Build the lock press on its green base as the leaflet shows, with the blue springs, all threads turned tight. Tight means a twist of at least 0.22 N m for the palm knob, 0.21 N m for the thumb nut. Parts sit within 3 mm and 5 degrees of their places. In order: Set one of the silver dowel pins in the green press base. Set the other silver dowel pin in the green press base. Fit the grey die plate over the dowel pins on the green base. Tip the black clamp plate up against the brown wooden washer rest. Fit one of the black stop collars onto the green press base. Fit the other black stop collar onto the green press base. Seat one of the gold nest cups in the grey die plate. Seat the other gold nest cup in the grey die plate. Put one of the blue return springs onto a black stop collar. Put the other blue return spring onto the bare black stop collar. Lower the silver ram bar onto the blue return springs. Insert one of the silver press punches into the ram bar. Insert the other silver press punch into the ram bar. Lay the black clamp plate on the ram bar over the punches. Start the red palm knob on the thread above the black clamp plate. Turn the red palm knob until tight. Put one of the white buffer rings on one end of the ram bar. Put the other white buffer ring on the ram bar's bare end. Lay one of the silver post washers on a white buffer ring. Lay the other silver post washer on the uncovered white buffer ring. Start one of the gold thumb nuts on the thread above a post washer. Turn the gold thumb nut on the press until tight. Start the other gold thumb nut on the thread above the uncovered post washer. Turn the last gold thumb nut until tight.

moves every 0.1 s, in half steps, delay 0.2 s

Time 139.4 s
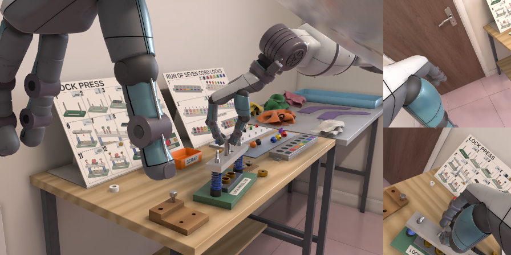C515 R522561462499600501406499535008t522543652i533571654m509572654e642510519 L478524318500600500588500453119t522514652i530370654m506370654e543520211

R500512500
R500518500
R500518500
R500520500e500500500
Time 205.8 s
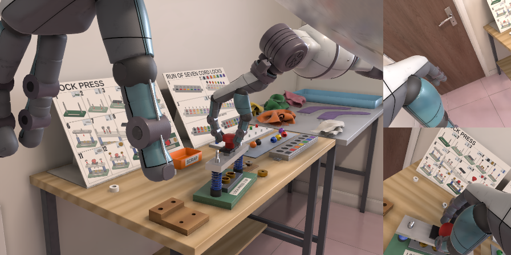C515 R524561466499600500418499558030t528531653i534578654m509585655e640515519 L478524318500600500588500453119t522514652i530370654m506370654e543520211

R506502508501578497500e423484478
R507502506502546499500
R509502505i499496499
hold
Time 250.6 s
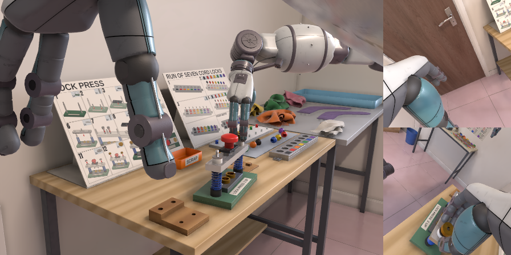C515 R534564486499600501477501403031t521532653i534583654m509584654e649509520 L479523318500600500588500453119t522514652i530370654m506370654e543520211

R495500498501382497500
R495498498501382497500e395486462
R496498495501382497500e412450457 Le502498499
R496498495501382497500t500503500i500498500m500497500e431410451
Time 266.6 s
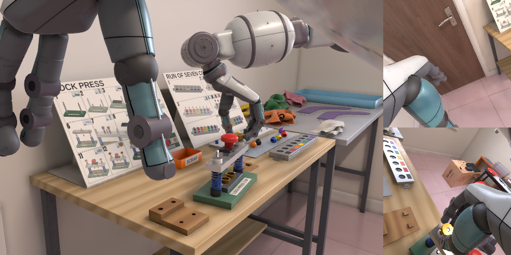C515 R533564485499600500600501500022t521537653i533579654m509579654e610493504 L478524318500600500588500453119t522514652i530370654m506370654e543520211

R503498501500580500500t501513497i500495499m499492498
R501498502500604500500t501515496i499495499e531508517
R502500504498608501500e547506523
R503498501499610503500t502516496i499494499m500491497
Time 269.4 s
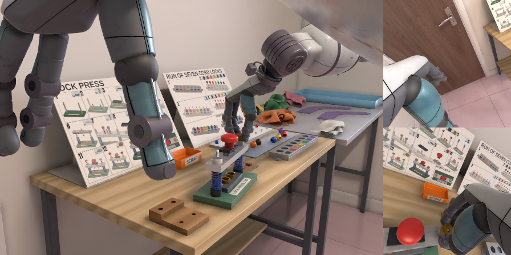C515 R533564484498600499455500589020t522538653i533578654m509579654e649505519 L479524318500600500588500453119t522514652i530370654m506370654e543520211

R498502496501610497500e388426448
R499500498500610496500e401416442
R499500498500608496500e415428443
R499500498500580496500e441454458
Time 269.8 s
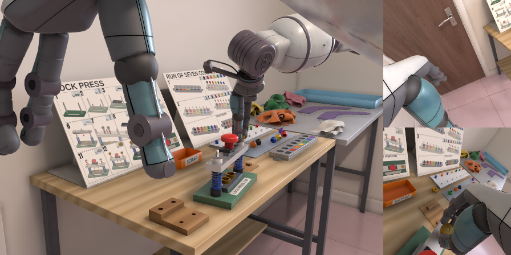C515 R533564484497600500540501592020t522538653i534578654m509579654e622492509 L479523318500600500588500453119t522514652i530370654m506370654e543520211

R499500498500548496500
R499500498499528498500
R501500497499522498500e488494492
R501500497499522498500e487480486
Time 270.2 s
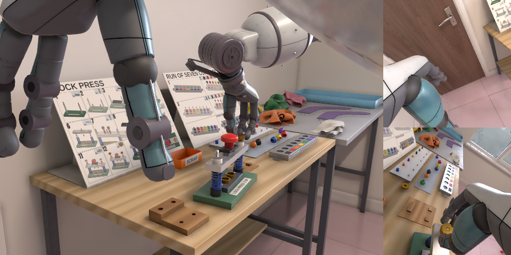C515 R532565484499600501572500569020t522538653i534578654m509579655e615486504 L478524318500600500588500453119t522514652i530370654m506370654e543520211

R499500498499522498500e489476485
R499502494497522499500e483444466
R501502497497524499500t500514495i499493497m499490496e479396435
R502500499500524500500e476388423
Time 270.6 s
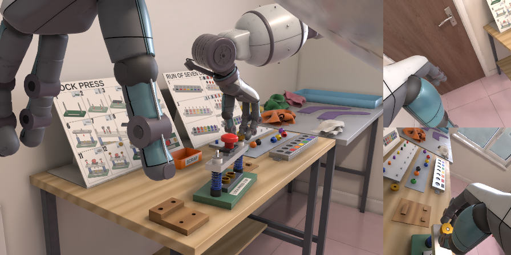C515 R532565484500600501582500557020t522538653i534579654m509579654e612484502 L478524318500600500588500453119t522514652i530370654m506370654e543520211

R500498500500520500500t500508498i499496499m500495498e482426442
Rt500501500i500500501m501500500
R500500500498482501500t500500501i500501500m500501500e508506509
R501502497499436498500i500501500m500501500e537544552
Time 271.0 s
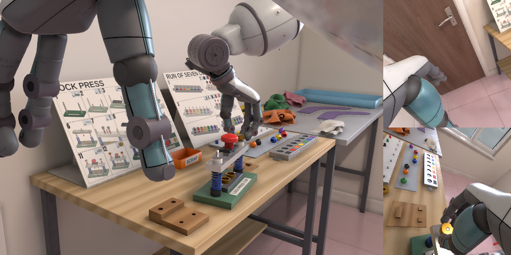C515 R532565484500600501590500544021t522537653i534579654m509580654e608465489 L478524318500600500588500453119t522514652i530370654m506370654e543520211

R501502497499400498500t500500499i500501500m500501500e559572577
R501502497500386500500t500499499i500501500m500501500e574572577
R501500497500384500500t500496500i500503500m500504500e587568572
R501500497500382500500e602570570
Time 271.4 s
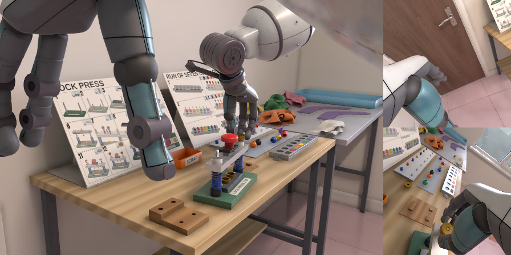C515 R532565484500600500559500581024t523537653i534581655m509581655e614473497 L478524318500600500588500453119t522514652i530370654m506370654e543520211

R501502497498382501500i500502500e612588569
R502500499498384501500t499498500
R505502502498386501500m500499500
R503500501499388503500
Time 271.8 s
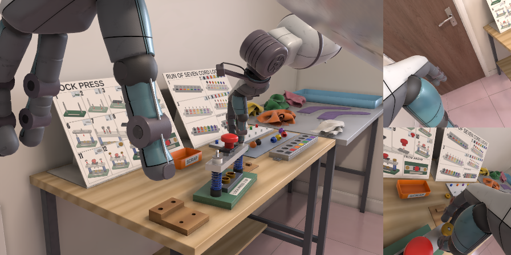C515 R532565483501600501480499598031t523533653i534584655m509585655e633487511 L478524318500600500588500453119t522514652i530370654m506370654e543520211

R503500501497394503500
R503500501496404502500e596544516
R502500504496412502500
R501500502496418502500e556522504
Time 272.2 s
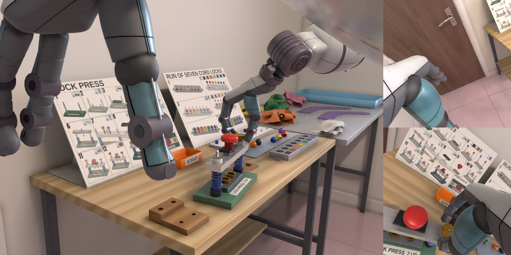C515 R533564484500600502417499556031t522532653i534584655m509584655e656499518 L479523318500600500588500453119t522514652i530370654m506370654e543520211

R501502502496422502500
R499500503496426502500
R499500503496428502500e507536506
R499500503497428499500e488546507
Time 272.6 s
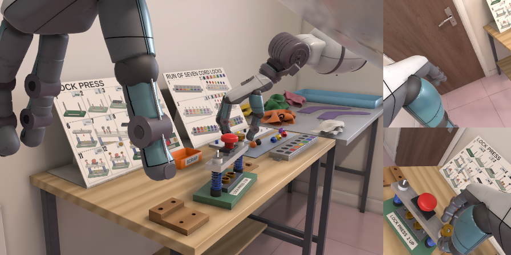C515 R533564484499600502400499496031t522532653i534584655m509584655e668506520 L479524318500600500588500453119t522514652i530370654m506370654e543520211

R499502503497428499500
R498502501497426499500
R500500500497420499500
R500500500497414497500
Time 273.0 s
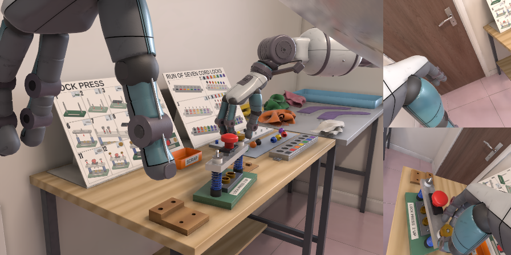C515 R533564484499600502412500453031t522532653i534584655m509584655e666512521 L479524318500600500588500453119t522514652i530370654m506370654e543520211

R498500501497406497500e413508496
R496502502498394496500
R496500502499386498500e380502484
R497502499500384496500e377496476
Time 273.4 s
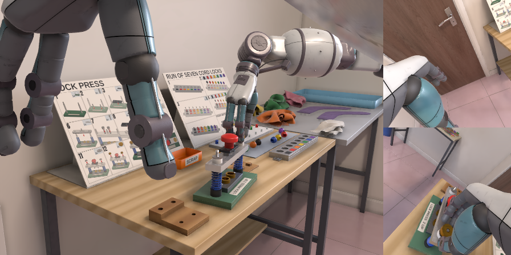C515 R534564485498600501456500410031t522532653i534584655m509584655e655515521 L479523318500600500588500453119t522514652i530370654m506370654e543520211

R497500499500384496500e378482469
R497498499500382496500
R497498499503382497500e395478462
R495500498503382497500e410438458
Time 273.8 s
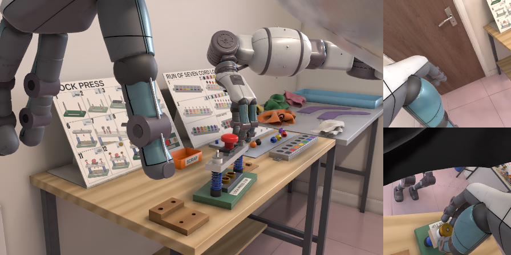C515 R533565485498600500536501407031t522532653i534584655m509584655e632514517 L478523318500600500588500453119t522514652i530370654m506370654e543520211

R497498497503384497500t499503500i500497500m500497500e428402453
R499496498503384497500t499506500i500493500m500493500e447394453
R502494499503404497500t500509500i500495500m500495500e464414461
R502496499503446497500t500504500m500499500
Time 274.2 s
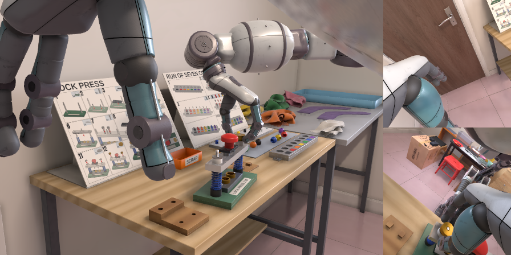C515 R533565485498600499596502473026t521535653i534581655m509581655e613499507 L478524318500600500588499453119t522514652i530370654m506370654e543520211

Rt500501499i499497499m500498499
Rt500508497i499494498m500495498
Rt501515496i499492498m500492497
R500500500500520500500t502515496
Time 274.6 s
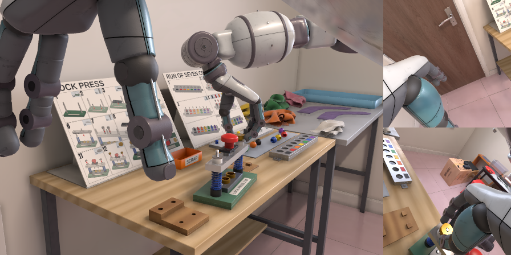C515 R533564485499600500600501497022t521536653i534579655m509579654e611493505 L478524318500600500588500453119t522514652i530370654m506370654e543520211

R501500502500562500500t502513497i499495499e511502506
R502500504500598500500m499494498
R502500504500612500500t501514496i499494498e547508523
R503500503499614503500t501515496i499493498m499492497
